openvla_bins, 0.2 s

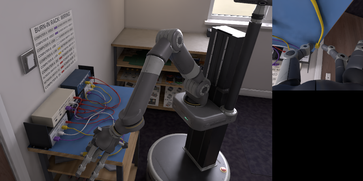R -207 272 951, -68 59 43, 1 59 -81, 25, tips 0 -26 176, 30 125 157, 0 23 178, -30 122 160. Base. Camera 756, 3 -85 -52

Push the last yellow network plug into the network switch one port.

128 128 128 131 126 130 41 128 128 128 128 128 128 128 128 128 128 128 128 128 128 128
